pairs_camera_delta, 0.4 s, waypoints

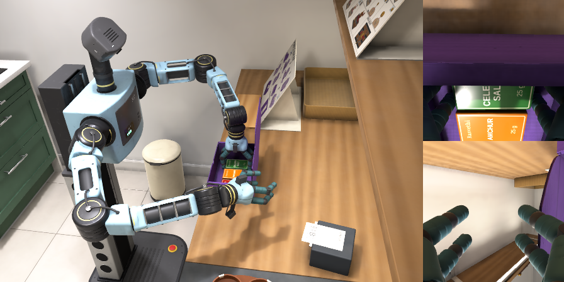R 159 133 1199, 76 -13 63, -61 -44 65, 51, tips 18 -34 131, 19 34 131, -19 33 131, -19 -34 131. L 100 90 1533, 6 82 57, 98 5 -17, 83, tips 19 49 131, 19 -50 131, -19 -49 131, -19 50 132. Base. Camera 1838, -6 -82 -58

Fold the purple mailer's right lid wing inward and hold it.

R: position x=-36 y=-24 z=+36 rotation rx=+0.3 ry=-4.0 rz=-3.2 grip=+1 thumb thumb_x=+0 thumb_y=+1 thumb_z=+0 index index_x=+0 index_y=+0 index_z=+0 middle middle_x=+0 middle_y=+2 middle_z=+0 ring ring_x=+0 ring_y=+0 ring_z=+0 | L: position x=+0 y=+6 z=+4 rotation rx=+0.2 ry=-0.1 rz=+0.2 grip=-15 thumb thumb_x=+0 thumb_y=-10 thumb_z=+1 index index_x=+0 index_y=+15 index_z=+1 middle middle_x=+0 middle_y=+15 middle_z=+1 ring ring_x=+0 ring_y=-14 ring_z=+1 | base forward=+0 left=+0 turn_left=+0.0
